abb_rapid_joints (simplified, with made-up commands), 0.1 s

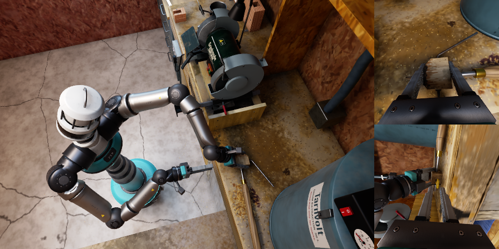R joints 45 10 -65 103 -3 -41 -43, 484 196 39, 71 69 -13, -9 -9 -99, 18. L joints -63 145 44 83 -114 59 96, 604 311 27, 57 43 -70, 60 -80 0, 58. Torso joints 237. Camera 584 -91 1103, -26 36 -90, 85 52 -4
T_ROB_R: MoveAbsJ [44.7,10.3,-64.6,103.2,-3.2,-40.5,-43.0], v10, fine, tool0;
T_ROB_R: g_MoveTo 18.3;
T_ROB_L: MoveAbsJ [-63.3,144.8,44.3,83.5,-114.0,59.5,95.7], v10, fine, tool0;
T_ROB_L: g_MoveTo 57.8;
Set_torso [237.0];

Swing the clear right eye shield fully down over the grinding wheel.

T_ROB_L: MoveAbsJ [-63.4,144.8,44.4,83.4,-113.8,59.4,95.6], v20, fine, tool0;
T_ROB_L: g_MoveTo 79.8;
